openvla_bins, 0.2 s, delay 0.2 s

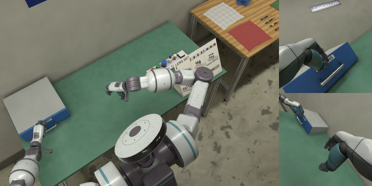R -157 15 1727, -3 43 90, -91 -39 15, 69, tips 21 13 154, 30 103 155, 6 103 155. L -668 231 1812, -4 -22 97, 10 97 22, 0, tips 21 -51 153, 30 -66 154, 6 -60 153. Base. Camera 1742, -5 -53 -85

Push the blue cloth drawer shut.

128 128 128 128 128 128 149 128 128 128 128 128 128 128 128 128 128 128 128 128 128 128 0 128 128 128 128 128 128 128 128 128 128 128 128
